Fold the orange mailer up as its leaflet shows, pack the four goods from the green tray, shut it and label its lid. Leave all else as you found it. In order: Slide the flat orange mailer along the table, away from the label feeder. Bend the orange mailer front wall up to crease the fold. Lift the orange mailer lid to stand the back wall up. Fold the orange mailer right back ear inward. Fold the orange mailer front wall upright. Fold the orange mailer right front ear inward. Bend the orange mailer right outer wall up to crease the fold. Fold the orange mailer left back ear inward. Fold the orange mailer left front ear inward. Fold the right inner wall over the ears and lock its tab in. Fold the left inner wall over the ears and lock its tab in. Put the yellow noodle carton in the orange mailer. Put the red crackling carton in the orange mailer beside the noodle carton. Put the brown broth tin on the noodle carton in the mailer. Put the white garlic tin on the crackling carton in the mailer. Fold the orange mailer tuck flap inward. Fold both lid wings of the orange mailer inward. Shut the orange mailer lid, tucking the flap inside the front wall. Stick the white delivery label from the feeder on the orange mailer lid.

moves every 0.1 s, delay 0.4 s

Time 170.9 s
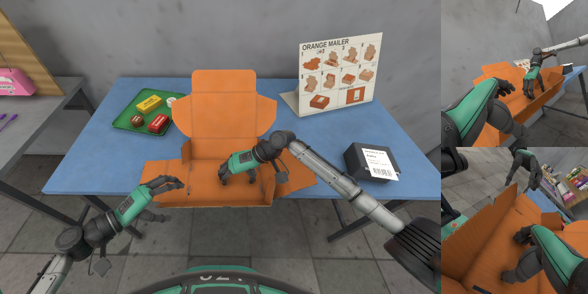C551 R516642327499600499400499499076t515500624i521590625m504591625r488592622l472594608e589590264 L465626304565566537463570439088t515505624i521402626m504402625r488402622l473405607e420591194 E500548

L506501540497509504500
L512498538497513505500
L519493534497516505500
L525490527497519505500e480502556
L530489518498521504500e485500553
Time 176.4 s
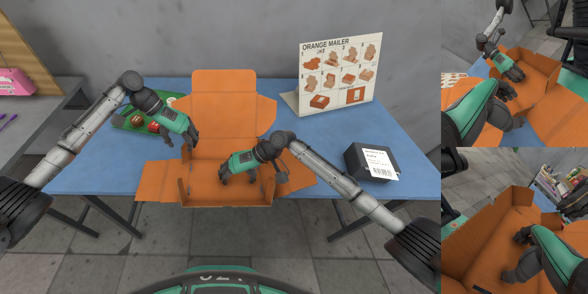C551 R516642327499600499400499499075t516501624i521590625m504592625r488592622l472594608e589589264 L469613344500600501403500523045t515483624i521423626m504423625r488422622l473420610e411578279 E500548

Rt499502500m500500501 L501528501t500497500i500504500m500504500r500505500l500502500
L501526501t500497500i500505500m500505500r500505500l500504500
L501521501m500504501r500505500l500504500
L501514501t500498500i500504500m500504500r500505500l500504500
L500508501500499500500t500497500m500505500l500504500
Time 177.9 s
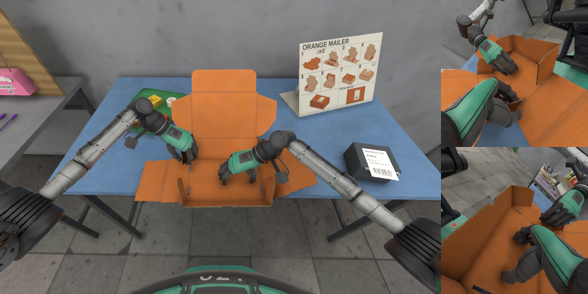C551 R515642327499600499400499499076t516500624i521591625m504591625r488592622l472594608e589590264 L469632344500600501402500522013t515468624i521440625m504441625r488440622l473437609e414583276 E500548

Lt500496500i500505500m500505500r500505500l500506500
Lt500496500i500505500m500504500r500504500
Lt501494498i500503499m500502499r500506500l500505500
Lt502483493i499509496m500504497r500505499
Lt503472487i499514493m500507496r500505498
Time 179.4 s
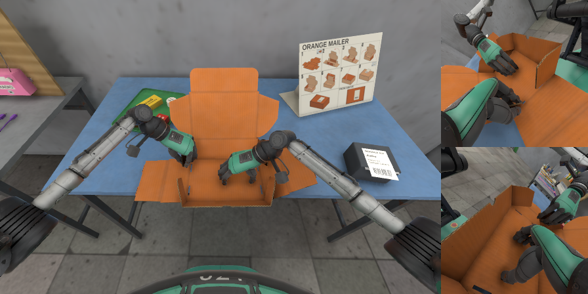C551 R515642327499600500400499499076t515501624i521591625m504592625r488592622l472594608e589590264 L471634341501600508401500514000t515462624i522450625m503449625r488450622l472451610e410585271 E500548

L501515496502494500500t505470486l499501499
hold
hold
hold
Ll498501500
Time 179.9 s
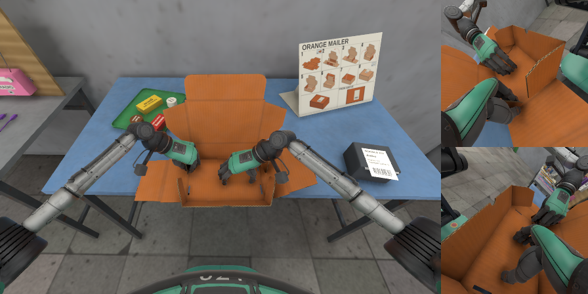C551 R515642327499600500400499499076t515501624i521591625m504592625r488592622l472594608e588590264 L473639338500599516400500504000t514461624i520449625m503449625r488450622l473451609e408588264 E500548

L498508500
L498510501
L497510501
L497509501
hold
hold
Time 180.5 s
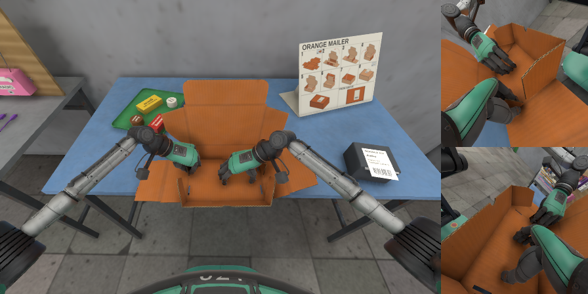C551 R515642327499600500400499499076t515501624i521591625m504592625r488592622l472594608e588590264 L473640338500599516400500503000t514461624i520449625m503449625r488450622l471450609e408589263 E500548

R502502499 L497510501
R503493499498501503500 L497512501
R504480497494510512500i500501500 L497513500m502508496r501504498l502502499
R505469495490520520500t501499500i500502500m500501500r500501500l500501500
R508468490487525525500t501498500i500502500 L497514500
R510469488487526527500t500497500i500502500m500502500r500502500l500502499
R512472485488527527500t500498500
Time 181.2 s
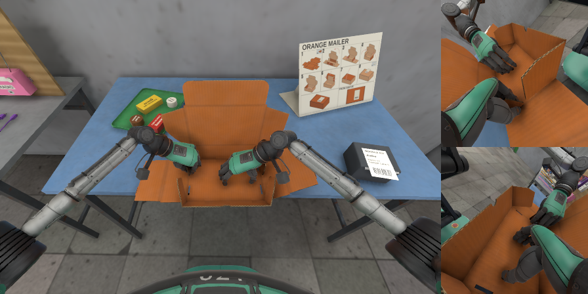C551 R516640326497600498400497500074t514502624i521591625m504592626r488592622l472594608e590589262 L473640338501599516400500503000t514462624i520450625m503450625r488450622l471450609e408589263 E500548

R514474482488527527500t500498500i500502500m500502500r500502500
R516478479489526527500
R518481476490526527500t500498500i500502500m500502500r500502500l499504498
R521486473490527527500
R525491471491527528500t500498500i500502500m500502500r500502500
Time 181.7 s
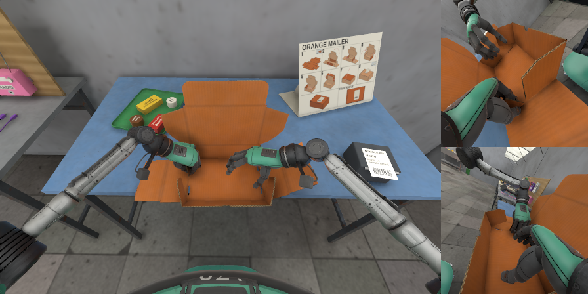C551 R519624319452587491420461545079t515500624i521593626m504593626r488594622l473593608e600590239 L473640338501599515400501503000t515462624i520450625m505450625r488450621l472451609e408589263 E500548

R529498469491526528500i500502500m500502500l499504498
R534505468492526528500t500498500i500502500m500503500r500502500l499505498
R541516466493525529500t500498500i500502500r500503500
R547527467494524529500t500498500i500502500m500502500l500505498
R550537474495520528500t500497500i500503500m500503500r500503499l500503498
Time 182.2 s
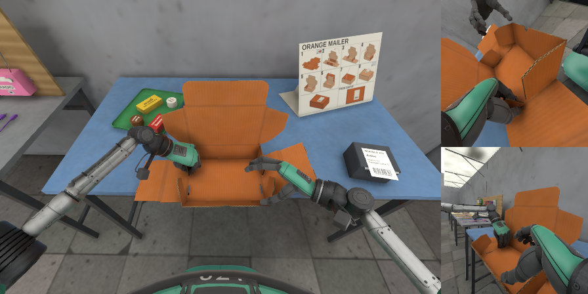C551 R528614306417555511473444579084t515497624i521596626m504596626r487597622l473594607e590589201 L473640338501599515400501503000t515462624i520450625m505450625r488450621l472451609e408589263 E500548

R551544484497514525500l500502499
R549546504499505520500t500496500i500503500m500504500r500504500l500503498
R543541523501497515500t500498500r500503500l499504498e524530555
R528523536503492509500t500498500i500502500m500503500r500503500l499504498e527526558
R513506537504491504500t500499500e515518549
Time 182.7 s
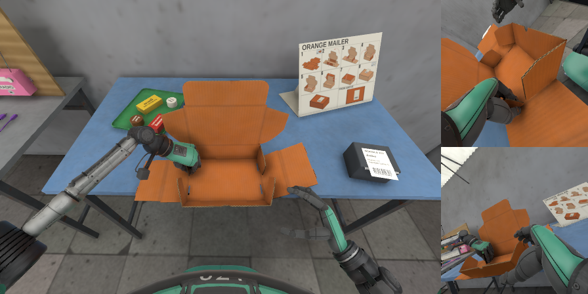C551 R547622292410519540527453584090t515494624i521600625m504599626r487600622l473599605e567588184 L474640338501599516400501503000t515462624i520450625m505450625r488450621l472451609e408589263 E500548

R503498525502494501500e504510529 L496513500
R500499512500497499500e500504511 L496514500
Re500501501
hold
hold
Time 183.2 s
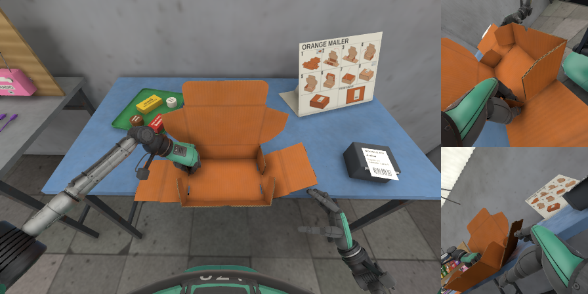C551 R564636302407496536534457584096t515490624i521602626m504604626r487604621l472603603e573601209 L473640338501599515400500503000t515462624i520450625m505450625r488450621l472451609e408589263 E500548

hold
hold
R498500502
hold
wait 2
R484493505501498502500
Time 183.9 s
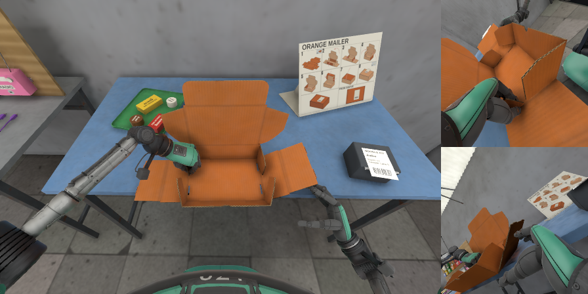C551 R565636304406497534532457585096t515490624i521602626m504604626r487604621l472603603e573601210 L473640338501599515400501503000t515462624i520450625m505450625r488450621l472451609e408589263 E500548

R469485508502497503500
R460480509503495503500
R461481509503494502500
R463483507504492501500i500502499e496501502
R465485506505490501500i500503499e500502506
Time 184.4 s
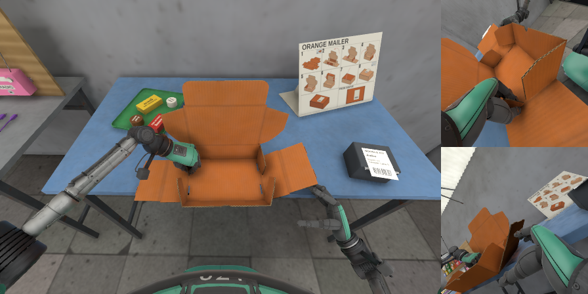C551 R560634304406495533532457585096t515490624i521602626m504604626r487604621l472603603e570601209 L473640338501599515400501503000t515462624i520450625m505450625r488450621l472451609e408589263 E500548

R472488511504491501500
R479492519502494502500i500504499
R487495528501497503500i500504499
R491497530500499503500i500501500
R495498521
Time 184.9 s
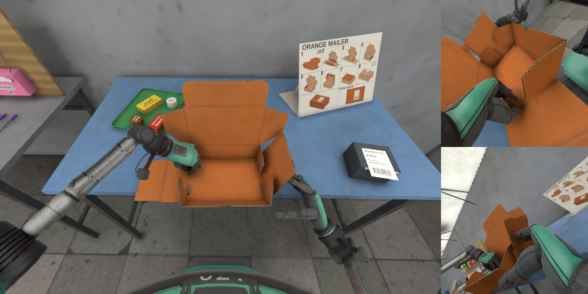C551 R542625307402490520522452585096t515490624i521601626m504604626r487604621l472603603e568602211 L473640338501599515400501503000t515462624i520450625m505450625r488450621l472451609e408589263 E500548

R498500510m500500499
R499501503500500500500t500503501i500499501r500496500l500497502
Rt500506502i500497501m500499500r500495500
Rt500505502
R498499506499500495500m500497501r500497500l501497501
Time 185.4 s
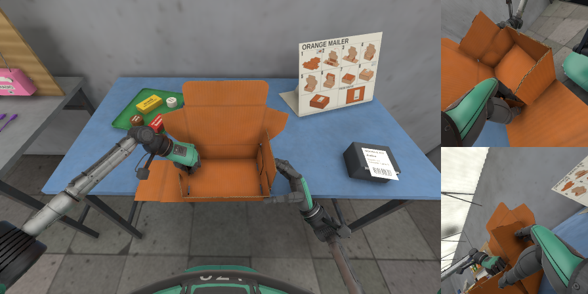C551 R537622317402486516521451585096t515489623i521604625m504604626r487604621l472603603e566605219 L473640338501599515400501503000t515462624i520450625m505450625r488450621l472451609e408589263 E500548

R495496512499500486500r500497500
R493493514499500479500t499501500l500498501
R493493509500501476500
R492494504501502475500t499500500e522491485
R491495501502502474500i500501500
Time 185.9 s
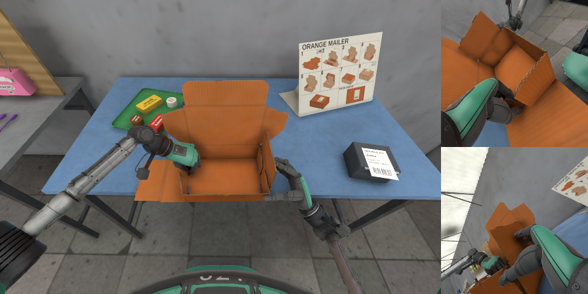C551 R537622318402490516519451585095t516492624i521601626m504603625r487599621l472599605e568604219 L473640338501599515400501503000t515462624i520450625m505450625r488450621l472451609e408589263 E500548

R490496501502501474500
R490497501501501475500t499501500r500499500l500499500
R489498502500501476500i500499500
R489499501499502476500i500499500
R490500501499502475500
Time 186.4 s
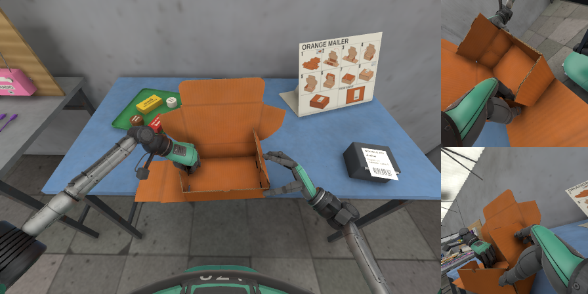C551 R534621321405527518501446584095t516492624i521601626m504602625r487597621l472598606e576601214 L473640339501599515400501502000t515462624i520450625m505450625r488451621l473452609e408589263 E500548

R489501501500502475500t500502501
R489502500500501475500
R489503500501500475500e505498506
R489505500501501475500
R490507501501502475500
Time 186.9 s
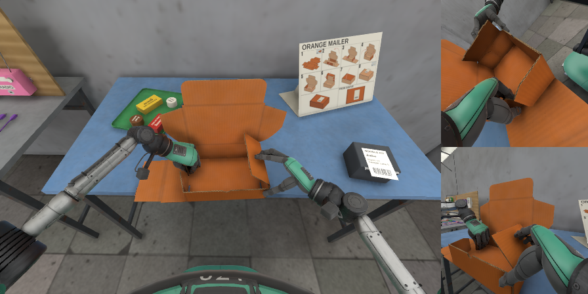C551 R531621321429567522480451585096t515491624i521601626m503603625r487596621l472596606e595591212 L473640339501599515400501502000t515462624i520450625m505450625r488451621l473452609e408589263 E500548

R492509501500503474500
R494510501499503474500
R495512501498504475500l500501500
R496513501498504477500t500499500i500501500m500499500r500503500l500503499
R498512499498501481500t500499500r500505500l500504498
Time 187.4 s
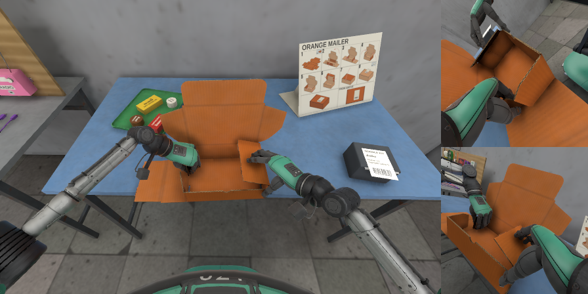C551 R528623320463589525463461584095t515492624i521601626m504603625r487596621l472596606e588596212 L473640339501599516400501502000t515462624i520450625m505450625r488451621l473452609e408589263 E500548

R500510498497497487500r500505500
R502509496496491493500t500503500i500498500m500499500r500501500l500501500
R505507495495486498500t500505502i500498501m500497501l500499501
R507506495495482501500t500506502i500498501m500496501r500495500l500497502
R507505496495480502500t500505501i500498500m500495501
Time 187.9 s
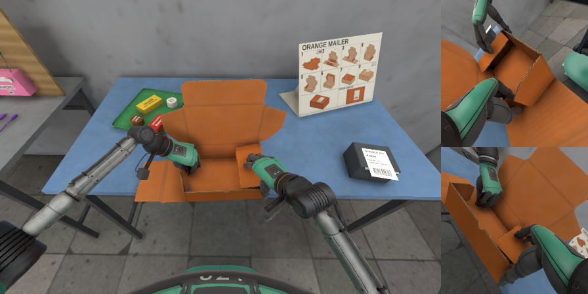C551 R528628320500597525455477586096t515491624i521602625m504605625r487600621l472600605e578601214 L473640339501599515400501502000t515462624i520450625m505450625r488451621l473452609e408589263 E500548

R507505496495478502500l500497501
R507504496495477502500i500499500
R507504499495476502500e530481524
R507503502495476502500
R506503506495475502500r500497501
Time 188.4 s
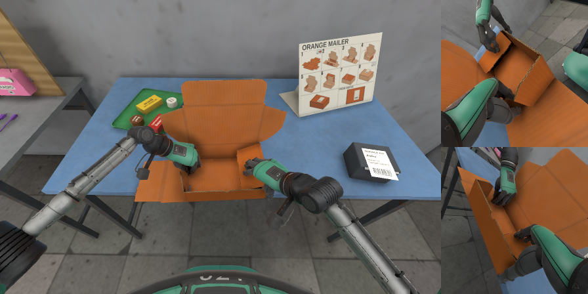C551 R530630317496598520433482572088t515497626i521597627m503604625r487601621l472598606e595594221 L473640339501599515400501502000t515462624i520450625m505450625r488451621l473452609e408589263 E500548

R506503511495475502500
R504503514495476501500t500499500
R502503516497477500500
R500503516498478500500
R499504516500479500500
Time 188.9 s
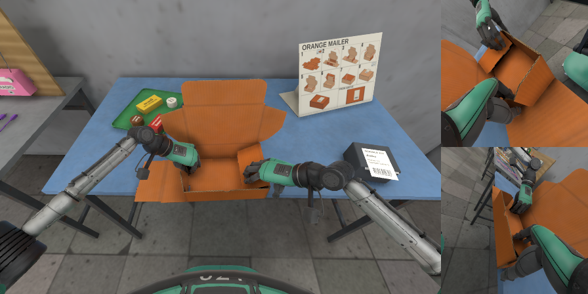C551 R532631316487599510410484540084t515499626i521595627m504601626r487597621l472596606e605587236 L473640339501599515400501502000t515462624i520450625m505450625r488451621l473452609e408589263 E500548

R498503513500484500500
R499502508500492500500
hold
hold
hold
